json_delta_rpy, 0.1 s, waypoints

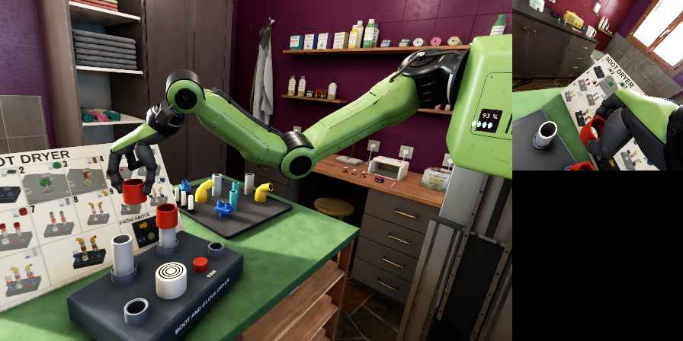R 649 -411 214, 0 0 -100, 74 -67 -1, 36, tips 15 21 124, 23 71 125, 6 72 125, -10 43 56. Base. Camera 755 159 431, -56 -78 -30, -82 56 7

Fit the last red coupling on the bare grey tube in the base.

{"arm": {"position": {"x": 35.4, "y": 60.6, "z": -10.0}, "rotation": {"roll": -0.1, "pitch": -0.5, "yaw": 7.8}, "grip": 0.22, "thumb": {"thumb_x": 3.3, "thumb_y": 31.9, "thumb_z": -10.0}, "index": {"index_x": -1.3, "index_y": -16.5, "index_z": -4.4}, "middle": {"middle_x": -0.1, "middle_y": -16.3, "middle_z": -6.0}, "ring": {"ring_x": 0.1, "ring_y": -1.7, "ring_z": 1.6}}}
